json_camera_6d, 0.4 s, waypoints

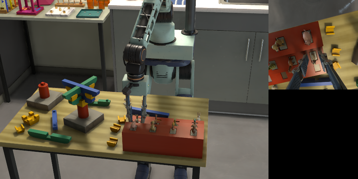R 9 115 1507, 2 87 49, -99 -6 15, 36. Base. Camera 927, -3 -87 -49
{"arm": {"position": [0.009, 0.115, 1.507], "rotation": [-0.164, 0.485, -0.859, -0.986, -0.060, 0.154], "gripper": 0.036}, "base": [0.000, 0.000, 0.000]}

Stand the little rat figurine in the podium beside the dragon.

{"arm": {"position": [0.007, 0.065, 1.490], "rotation": [-0.086, 0.485, -0.870, -0.996, -0.022, 0.086], "gripper": 0.036}, "base": [0.000, 0.000, 0.000]}
